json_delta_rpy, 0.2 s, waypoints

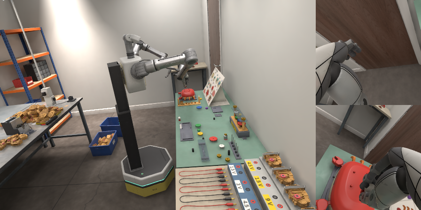R 556 80 150, 2 4 -100, 55 83 4, 6, tips 16 37 134, 25 57 135, 6 62 135, -12 47 60. L 556 438 172, 0 0 -100, -98 -18 0, 104, tips 6 38 115, 25 -142 112, 7 -143 113, -11 -143 109. Base. Camera -164 -1786 807, 20 90 -38, 95 -27 -15

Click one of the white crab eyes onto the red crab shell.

{"right": {"position": {"x": 2.8, "y": 31.8, "z": 0.0}, "rotation": {"roll": 0.8, "pitch": -0.4, "yaw": 11.5}, "grip": 0.00, "thumb": {"thumb_x": -1.0, "thumb_y": 12.1, "thumb_z": -4.3}, "index": {"index_x": -1.4, "index_y": -6.4, "index_z": -2.5}, "middle": {"middle_x": -0.1, "middle_y": -6.4, "middle_z": -2.8}, "ring": {"ring_x": 0.0, "ring_y": 0.1, "ring_z": 0.0}}, "left": {"position": {"x": 0.1, "y": 0.3, "z": 0.0}, "thumb": {"thumb_x": 0.4, "thumb_y": 1.2, "thumb_z": -1.3}, "index": {"index_x": 0.0, "index_y": -0.1, "index_z": -0.1}, "middle": {"middle_x": 0.0, "middle_y": -0.1, "middle_z": -0.1}, "ring": {"ring_x": 0.0, "ring_y": 0.2, "ring_z": 0.2}}, "base": {"forward": 0.0, "left": -0.1, "turn_left": 0.0}}
